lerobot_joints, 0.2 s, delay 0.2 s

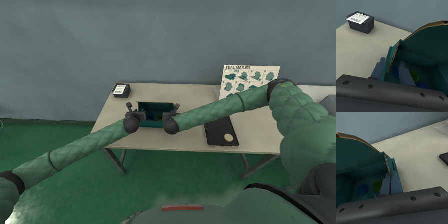R joints 70 43 -110 124 -1 -94 115, 686 -167 914, 84 -24 -48, -30 -95 -4, 2. L joints 40 38 -71 117 -7 -64 73, 740 44 915, 86 -20 -47, -20 -98 5, 35. Torso joints 796. Base. Head -12 48. Camera 140 -17 1552, 65 -14 -75, -21 -98 0
{"right_j1.pos": 69.8, "right_j2.pos": 42.9, "right_j3.pos": -109.6, "right_j4.pos": 123.8, "right_j5.pos": -1.1, "right_j6.pos": -93.9, "right_j7.pos": 115.3, "right_grip.pos": 2, "left_j1.pos": 39.7, "left_j2.pos": 38.2, "left_j3.pos": -70.9, "left_j4.pos": 117.5, "left_j5.pos": -7.1, "left_j6.pos": -64.2, "left_j7.pos": 73.2, "left_grip.pos": 32, "t1.pos": 795.5, "forward.pos": 0.0, "left.pos": 0.0, "turn_left.pos": 0.0, "pan.pos": -12.1, "tilt.pos": 48.0}

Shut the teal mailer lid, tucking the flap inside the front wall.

{"right_j1.pos": 69.8, "right_j2.pos": 42.9, "right_j3.pos": -109.6, "right_j4.pos": 123.8, "right_j5.pos": -1.3, "right_j6.pos": -94.0, "right_j7.pos": 115.4, "right_grip.pos": 0, "left_j1.pos": 38.8, "left_j2.pos": 42.9, "left_j3.pos": -70.2, "left_j4.pos": 125.8, "left_j5.pos": -6.2, "left_j6.pos": -67.9, "left_j7.pos": 73.2, "left_grip.pos": 46, "t1.pos": 795.1, "forward.pos": 0.0, "left.pos": -0.1, "turn_left.pos": 0.0, "pan.pos": -12.1, "tilt.pos": 48.0}
